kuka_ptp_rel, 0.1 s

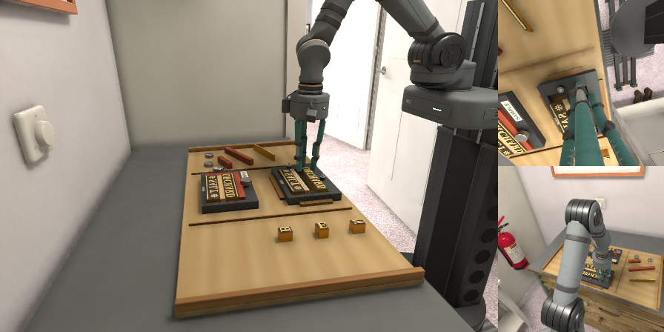R joints -38 37 37 116 -8 29 56, 531 98 852, 3 0 -100, -88 -47 -2, 31. Torso joints 755. Base. Camera 800 900 1182, -13 -92 -37, -99 15 -3

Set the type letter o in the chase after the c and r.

PTP_REL {A1 -0.03, A2 0.05, A3 -0.01, A4 0.05, A5 0.00, A6 -0.12, A7 0.06}
GRIP(40.9)
